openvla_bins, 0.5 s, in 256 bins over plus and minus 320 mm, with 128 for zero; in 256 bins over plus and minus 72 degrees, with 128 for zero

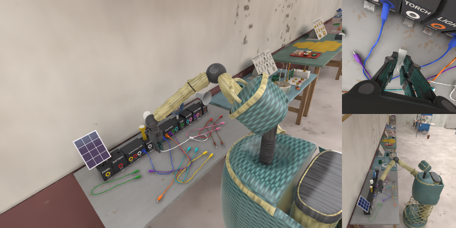R -83 238 1351, 16 84 52, 70 -47 54, 17. Base. Camera 976, -14 -84 -52

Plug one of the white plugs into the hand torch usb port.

115 132 144 129 132 130 0 128 128 128
